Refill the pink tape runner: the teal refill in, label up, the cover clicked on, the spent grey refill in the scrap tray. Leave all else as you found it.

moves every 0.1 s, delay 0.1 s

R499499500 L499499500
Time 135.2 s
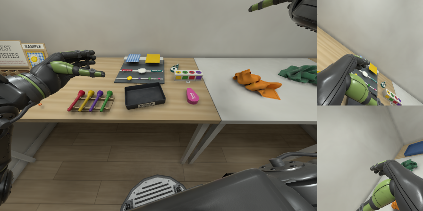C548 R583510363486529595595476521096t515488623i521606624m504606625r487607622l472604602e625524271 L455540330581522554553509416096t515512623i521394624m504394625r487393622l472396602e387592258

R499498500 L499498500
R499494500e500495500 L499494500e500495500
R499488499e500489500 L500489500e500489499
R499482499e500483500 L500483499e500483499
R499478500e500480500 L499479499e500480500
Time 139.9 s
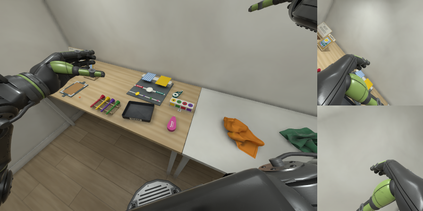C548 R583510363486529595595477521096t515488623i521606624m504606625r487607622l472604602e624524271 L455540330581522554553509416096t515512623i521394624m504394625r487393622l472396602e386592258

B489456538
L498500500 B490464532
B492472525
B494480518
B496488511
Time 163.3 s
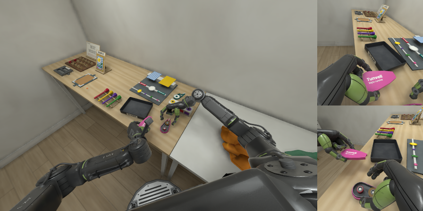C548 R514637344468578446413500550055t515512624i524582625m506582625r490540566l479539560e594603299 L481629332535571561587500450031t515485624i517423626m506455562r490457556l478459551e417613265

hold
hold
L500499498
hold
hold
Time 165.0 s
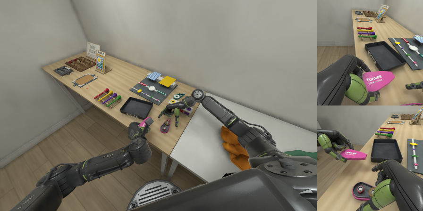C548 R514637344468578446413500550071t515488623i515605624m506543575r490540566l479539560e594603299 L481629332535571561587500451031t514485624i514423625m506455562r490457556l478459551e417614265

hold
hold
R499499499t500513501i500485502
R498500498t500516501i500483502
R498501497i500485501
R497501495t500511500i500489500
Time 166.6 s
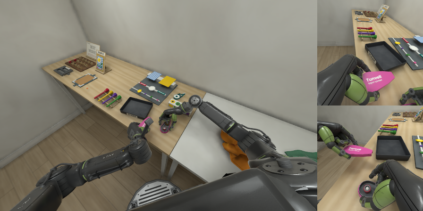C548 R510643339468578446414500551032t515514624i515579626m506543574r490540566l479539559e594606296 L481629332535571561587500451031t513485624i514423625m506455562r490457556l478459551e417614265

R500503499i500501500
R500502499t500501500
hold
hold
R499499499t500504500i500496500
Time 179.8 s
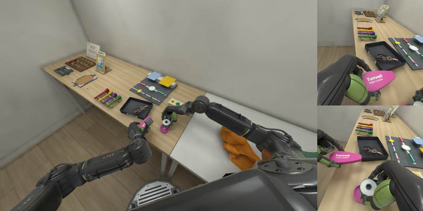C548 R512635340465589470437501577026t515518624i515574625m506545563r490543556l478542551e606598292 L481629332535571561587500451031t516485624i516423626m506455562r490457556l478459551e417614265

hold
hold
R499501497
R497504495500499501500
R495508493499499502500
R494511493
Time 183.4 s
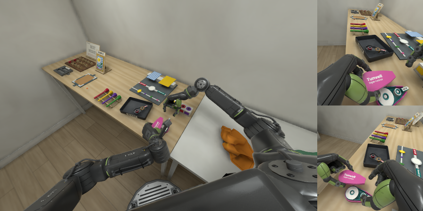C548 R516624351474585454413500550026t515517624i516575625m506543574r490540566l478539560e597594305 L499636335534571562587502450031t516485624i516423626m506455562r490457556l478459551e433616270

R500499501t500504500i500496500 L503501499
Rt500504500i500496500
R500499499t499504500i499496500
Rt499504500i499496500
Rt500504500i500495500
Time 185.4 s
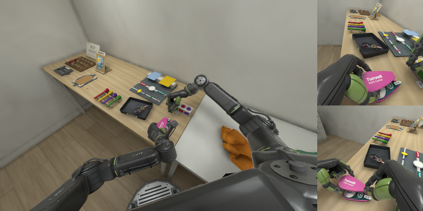C548 R517624353476585453411500545000t515540625i517552626m506543574r490540566l478539560e595594307 L505637337534570563587503450031t514485624i516423626m506455562r490457556l478459551e440617270

R496506493l501500497 L511508503
R494512488m500500497r500500497 L505509501e506499502
R492517484t501504499m500500497r500500497l500501498 L500509499
R491520483r500501498 L499506499
R492521484500500499500i501496499r500501498l500501499 L499503499
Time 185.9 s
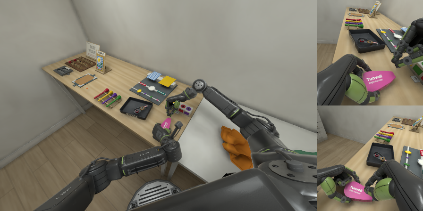C548 R515629349476585453411500545000t515540624i517551625m506543570r490540563l479539557e595596304 L510642339534569564587502451031t515485624i516423626m506455562r490457556l478459551e444617271

R493521487l500500499
R495520491t500504498
R497520495
R499519498m500500499
R499516499
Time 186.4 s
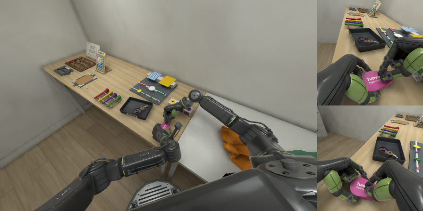C548 R513641343476585453411500545000t515539624i517551625m506543569r490541561l478540555e595601301 L510643339535569564587502451031t516485624i516423626m506455562r490457556l478459551e444617270

R500517498t499509497i501491497
R500518497500500499500t499517493i503483492r500500499
R500518497t499522490i504479489m500501498r500501498l500501498
Rt499523491m500500497r500501497l501501498
R502517496i504479490m500500497l501501498
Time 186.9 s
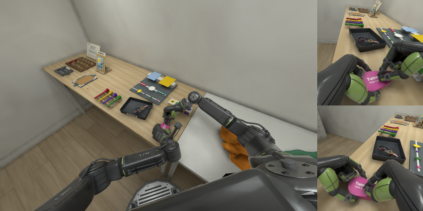C548 R512643345475585453411498545000t519539624i517548625m506544568r490541560l478540555e594602302 L510643340534569564587502451031t516485624i516422626m506455562r490457556l478459551e444618272

R503514496i504480490m500500497r500501497l500501498
R502508496m500501498
R501496496
R502484498m500501499l500500499
R504470505r499501499
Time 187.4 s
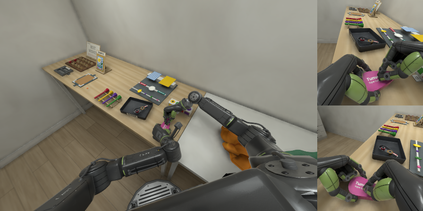C548 R513642344476585453411500545000t518541624i517550625m506544564r490543556l478542552e595602301 L510643339535569564587502451031t516485624i516422626m506455562r490457556l478459551e445617271

R507463512 L499498498
R509465516 L499497498
R510472518 L499495499
R508480514 L499492499
R505488509 L499490499
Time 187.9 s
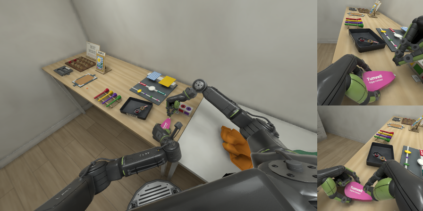C548 R516627351476585453411500545000t518541624i517550625m506545563r490543556l478542551e595596305 L510642339534569564587502451031t516485624i516422626m506455562r490457556l478459551e444617271

R501494503t499516493i503483492m500501498r500501499l500501499 L500492499
Rt498507497i502492497m500501497r500501498l500501498 L500495499
R499498498t497502499i500498499m500500499r500500499l500501499 L499496499
Rt498501499i500498499m500499503r500499502l501499502
Rm500498505r500498504l501498504 L499499499
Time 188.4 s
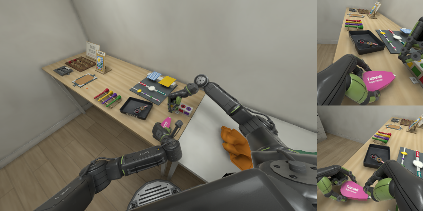C548 R518624353476585453411500545000t517540624i518551625m506546561r490544554l478543549e594594307 L510639339534569564587502451031t516485624i516422626m506455562r490457556l478459551e444617271

Rm500499505r500498504
Rr500499503l501499503
Rm500500502
R500500499m500500502r500500501
Rr500500501
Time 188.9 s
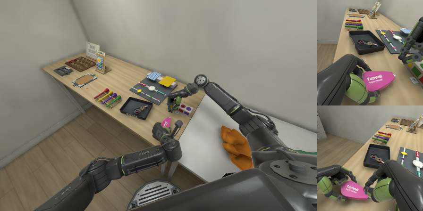C548 R518624353476585453411500545000t517539624i517551625m506544567r490542560l479540554e594594307 L510639339534569564587502451031t516485624i516422626m506455562r490457556l478459551e444617271

hold
R499499499
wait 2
R499498499t498497500i499503501m500500501r500499501l500500501 L499500499
R499497500t498482501i498519503m500499503r500499503l500500502 L499502499
R498496502t498469501i498533501m500500505r500498504l500500503 L499506500501500499500
R498495503t500470500i499533499m500500505l500500502 L500509500502500499500
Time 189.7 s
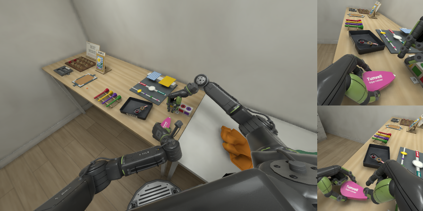C548 R518624354476585453411500545006t515531624i516561627m506544570r490541562l478540556e594594307 L510640339534569564587502451031t516485624i516422626m506455562r490457556l478459551e444617271

R498493505m500500502r500500502l500500502 L500508500502500499500
R497492507t500492499i500509498m500500502r500500502 L499505499502500499500
R496490509 L499503499
R496489510m500500501 Lt501479496i501523495
R497489510i500499500l500499501 Lt500491499i500510499
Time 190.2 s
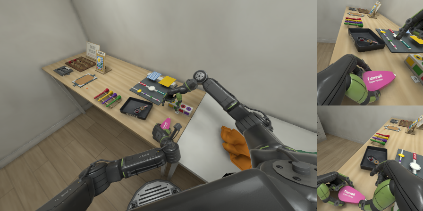C548 R516620358476585453411500545045t515506624i515588625m506544574r490540566l478540558e591593310 L510643339536566566587502451031t516485624i516422626m506455562r490457556l478459551e444618269

R497490508 Lt499500500i500499500
R497492507t500501500 Lt500502500i501497500
R498494505i500499500l501500501 Lt500504500i501495500
R498495503 Lt499509500i500491500m500501504r500501502l500501502
R498496501 Lt499504500i499496500m500502507r500500504l500501504
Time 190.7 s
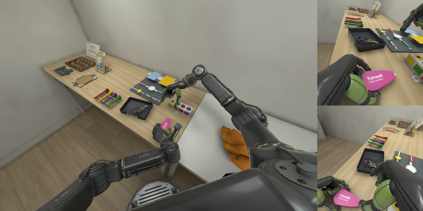C548 R515616362476585453411500545044t515506624i515587625m506544574r490540566l478539559e588591314 L510644339536567566587502451036t516488624i516418626m506455562r490457556l478459551e444618269

R499497500 L500496499t499509500i499491500m500502508r500501504l501503504
L500493499i499495500m500500506r500503504l501501505
L499487499m500499505r500503504e499496506
L499480499t500502500r500501504l500500503e498494508
L497472497m500500503r500500504e497494508
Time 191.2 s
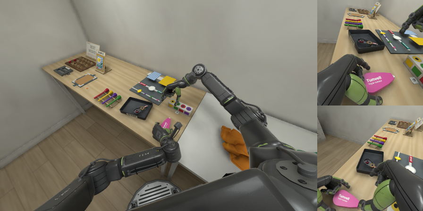C548 R515616363476585453411500545044t515506624i515587625m506544574r490540566l479539560e587590314 L510640339536567566587502451050t515498624i515409626m506457572r490460562l479461557e444618270

L493465496r500500502l500500502e495493508
L485463492r500500502e488494506
L476464487e481495504
L469473483e474498499
L467483481e471500494
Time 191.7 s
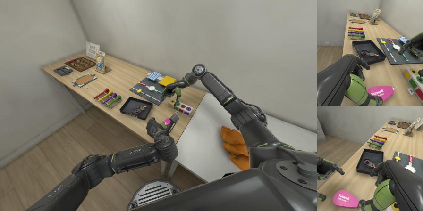C548 R515616363476585453411500545044t515506624i515587625m506544574r490540566l479539560e587590314 L502623335536567566587502451051t515499624i515409626m506457574r490460566l479461560e439614273

L473491484e475500492
L482496489e483501493
L491499494e491501496
hold
L499499499
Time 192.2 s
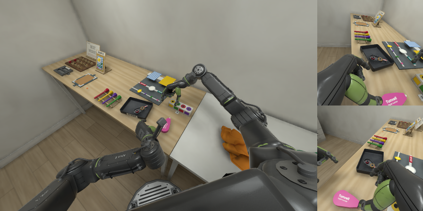C548 R515616363476585453411500545044t515506624i515587625m506544574r490540566l479539560e588590314 L492620329536567566587502451051t515498624i515409626m506457574r490460566l479461560e428615270

hold
hold
hold
hold
hold
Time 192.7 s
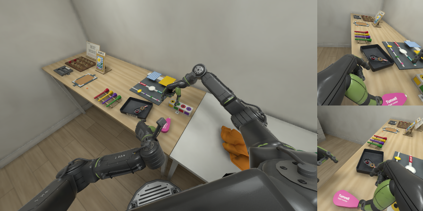C548 R515616363476585453411500545044t515506624i515587625m506544574r490540566l479539560e587590314 L492620329535567566587502451051t515498624i515409626m506457574r490460566l479461560e428615270

hold
hold
hold
hold
hold
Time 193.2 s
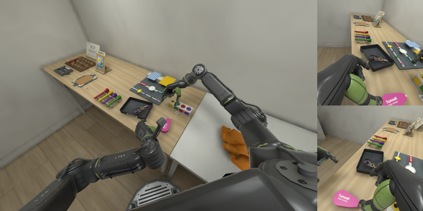C548 R515616363476585453411500545044t515506624i515587625m506544574r490540566l479539560e587590314 L492620329535567566587502451051t515498624i515409626m506457574r490460566l479461560e428615270

done
